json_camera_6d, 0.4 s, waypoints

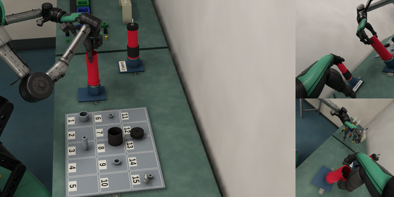R -232 -175 1988, 1 83 56, -11 -56 82, 53, tips 15 13 124, 24 80 125, 6 81 125, -10 40 66, -22 39 59. L -274 -284 2193, 64 75 14, -63 41 67, 96, tips 15 12 123, 21 -106 124, 4 -106 125, -12 -107 122, -28 -104 102. Base. Camera 1184, 0 -82 -58
{"right": {"position": [-0.232, -0.175, 1.988], "rotation": [-0.994, 0.065, -0.087, -0.108, -0.555, 0.825], "gripper": 0.053, "thumb": [0.015, 0.013, 0.124], "index": [0.024, 0.080, 0.125], "middle": [0.006, 0.081, 0.125], "ring": [-0.010, 0.040, 0.066], "little": [-0.022, 0.039, 0.059]}, "left": {"position": [-0.274, -0.284, 2.193], "rotation": [-0.445, 0.517, -0.731, -0.625, 0.405, 0.667], "gripper": 0.096, "thumb": [0.015, 0.012, 0.123], "index": [0.021, -0.106, 0.124], "middle": [0.004, -0.106, 0.125], "ring": [-0.012, -0.107, 0.122], "little": [-0.028, -0.104, 0.102]}, "base": [0.000, 0.000, 0.000]}

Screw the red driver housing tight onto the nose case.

{"right": {"position": [-0.229, -0.175, 1.986], "rotation": [-0.758, 0.367, -0.539, -0.652, -0.428, 0.625], "gripper": 0.053, "thumb": [0.015, 0.013, 0.124], "index": [0.024, 0.081, 0.125], "middle": [0.006, 0.081, 0.125], "ring": [-0.010, 0.040, 0.065], "little": [-0.021, 0.039, 0.060]}, "left": {"position": [-0.274, -0.284, 2.194], "rotation": [-0.445, 0.517, -0.731, -0.625, 0.405, 0.667], "gripper": 0.096, "thumb": [0.015, 0.012, 0.123], "index": [0.021, -0.106, 0.124], "middle": [0.004, -0.106, 0.125], "ring": [-0.012, -0.107, 0.122], "little": [-0.028, -0.104, 0.102]}, "base": [0.000, 0.000, 0.000]}
